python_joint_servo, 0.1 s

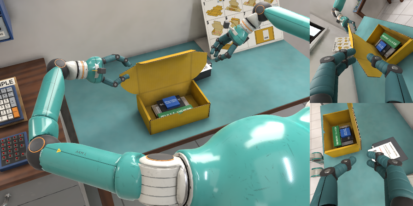R joints 93 74 -62 77 127 -67 32, 616 -221 179, 15 65 -74, 97 -23 -1, 24, tips 0 -21 145, 12 21 147, -12 20 147. L joints 77 68 -39 78 142 -69 -42, 588 165 246, 6 -94 -35, -49 28 -83, 25, tips 0 21 146, 12 -21 146, -12 -20 146. Torso joints 409. Base. Camera -316 377 952, 69 -24 -69, -36 -93 -4
right.servo_j([1.624, 1.286, -1.085, 1.340, 2.210, -1.177, 0.554])
right.gripper.move(0.024)
right.move_thumb(0.000, -0.021, 0.145)
right.move_index(0.012, 0.021, 0.147)
right.move_middle(-0.012, 0.020, 0.147)
left.servo_j([1.352, 1.191, -0.681, 1.356, 2.483, -1.204, -0.734])
left.gripper.move(0.025)
left.move_thumb(0.000, 0.021, 0.146)
left.move_index(0.012, -0.021, 0.146)
left.move_middle(-0.012, -0.020, 0.146)
torso.move(0.409)
base.move(0.000, 0.000, 0.000)

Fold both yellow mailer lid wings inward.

right.move_index(0.012, 0.020, 0.147)
left.servo_j([1.386, 1.264, -0.771, 1.394, 2.433, -1.130, -0.405])
left.move_index(0.012, -0.021, 0.147)
